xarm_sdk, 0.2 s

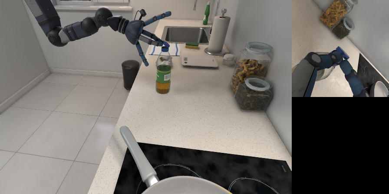R 533 -205 242, 88 -29 -37, -30 -95 4, 3, tips 0 -10 147, 115 0 129, 0 10 147, -115 0 129. Base. Camera 378 -899 488, 10 79 -60, 99 -14 -1
arm.set_servo_cartesian([533.4, -205.0, 242.0, 173.2, -67.8, -11.1])
arm.set_gripper_position(19)
arm.move_thumb(0.0, -9.6, 146.7)
arm.move_index(114.8, 0.0, 128.7)
arm.move_middle(-0.2, 9.8, 146.8)
arm.move_ring(-114.8, 0.0, 128.6)
base.move(0.0, 0.0, 0.0)

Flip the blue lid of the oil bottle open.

arm.set_servo_cartesian([540.9, -207.9, 251.0, 153.6, -65.3, 10.4])
arm.set_gripper_position(17)
arm.move_thumb(0.0, -9.4, 146.6)
arm.move_index(114.8, 0.0, 128.6)
arm.move_middle(0.0, 10.2, 147.1)
arm.move_ring(-114.9, 0.0, 128.5)
